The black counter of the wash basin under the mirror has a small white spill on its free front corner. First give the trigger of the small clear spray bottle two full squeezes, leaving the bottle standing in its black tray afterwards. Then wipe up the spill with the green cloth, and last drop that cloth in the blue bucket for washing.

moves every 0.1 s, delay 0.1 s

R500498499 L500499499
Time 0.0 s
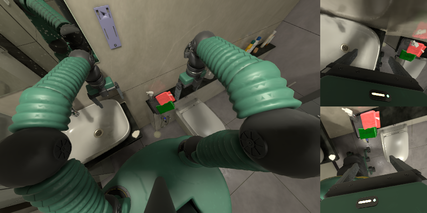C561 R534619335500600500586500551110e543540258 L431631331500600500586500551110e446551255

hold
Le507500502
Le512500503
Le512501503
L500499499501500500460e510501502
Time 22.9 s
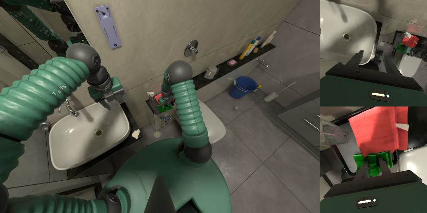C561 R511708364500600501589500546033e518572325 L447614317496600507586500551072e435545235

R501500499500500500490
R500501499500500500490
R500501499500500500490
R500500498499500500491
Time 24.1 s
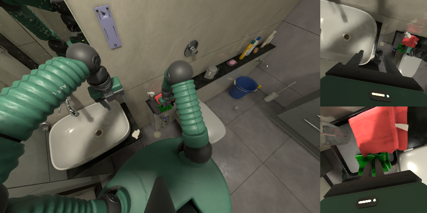C561 R511707364500600501589500546012e518572325 L447614317496600507586500551072e435545235

R501492498
R501483497
R502469497
R502459495
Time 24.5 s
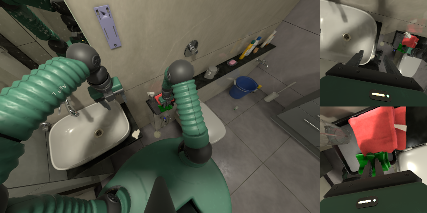C561 R511703364500600500589500546012e519567321 L447614317496600507586500551072e435545234

R501453494500498500500
R499454492500496500500
R496460490501491502500
R493469487501486504500
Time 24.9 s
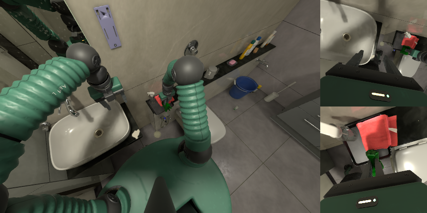C561 R511685361499600501587500550012e523555309 L447614317496600507586500551072e435545235

R490480486502482505500
R489489487502481505500
R489493487503481504500
R489493487503482505500
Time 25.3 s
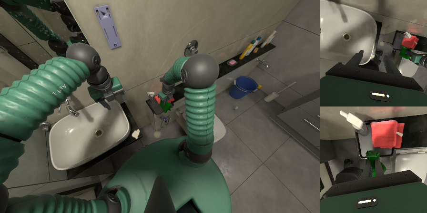C561 R507678356492600503572504570012e527551303 L447614317496600507586500551072e435545235

R489492487502482505500
R490492487502481505500
R489493486502481505500
R489493486502481505500
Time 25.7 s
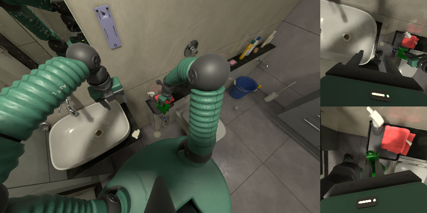C561 R503675351484599504550505586011e532548300 L447614317496600507586500551072e435545235

R489493487502481505500
R490493486503481505500
R489493486503481506500
R489492485502481506500
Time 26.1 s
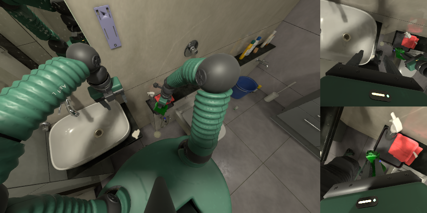C561 R498673345476597502525504597011e535547297 L447614317496600507586500551072e435545235

R488492484501482506500
R487493482501482506500
R486493480501482507500
R485492478500482508500
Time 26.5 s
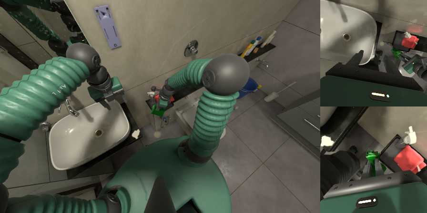C561 R493670339468595497500503600011e538546295 L447614317496600507586500551072e435545235

R484492475499482508500
R483493474499482509500
R482493472498482509500
R482493470497483510500
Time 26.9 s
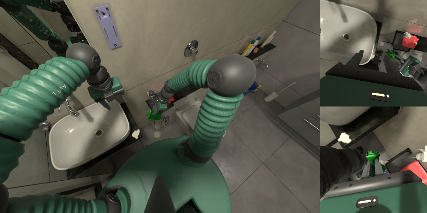C561 R486668329459590487474502597011e540546295 L447614317496600507586500551072e435545235

R481493469496483510500
R481493468496484511500
R481493468496484510500
R483493470496486509500e501505511
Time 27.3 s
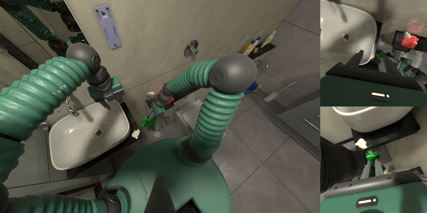C561 R478665316451583472453502588011e542547298 L447614317496600507586500551072e435545235

R487494477497489507500e499505510
R491496484498492505500
R496497492499496503500
R499498497
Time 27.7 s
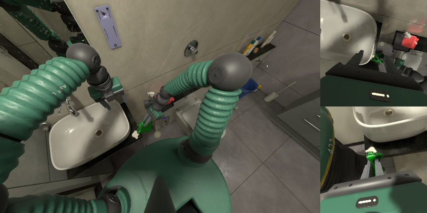C561 R473664307449577462441500580011e542548301 L447614317496600507586500551072e435545235

R500499499500499501500
R500499499
hold
hold
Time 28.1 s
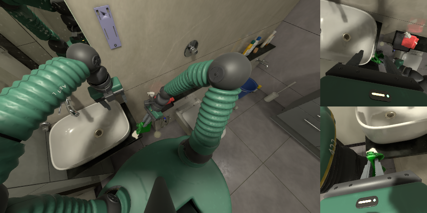C561 R473664307448576462440500580011e542549302 L447614317496600507586500551072e435545235

R494500494
R486502488
R476505481
R469506475
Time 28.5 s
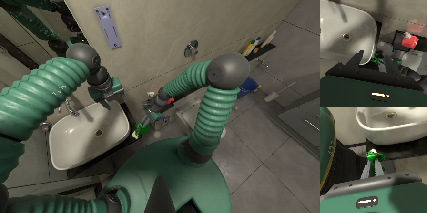C561 R469665304448576462440500580011e540550303 L447614317496600507586500551072e435545235

R467507474
R471508477
R481511485
R492514492500499500500
